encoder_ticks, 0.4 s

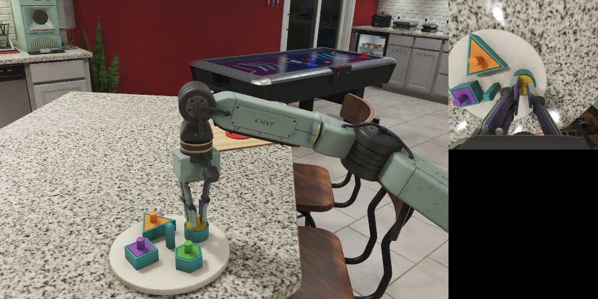R joints 88 105 -81 62 -81 105 -108, 579 -514 70, 0 0 -100, -100 8 0, 14. Torso joints 619. Base. Camera 895 119 514, -48 -79 -38, -86 51 2
3048,3237,1128,2759,1127,3239,814,14,619,0,0,2048

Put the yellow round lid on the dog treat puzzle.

3051,3233,1127,2762,1126,3235,814,9,619,0,0,2048
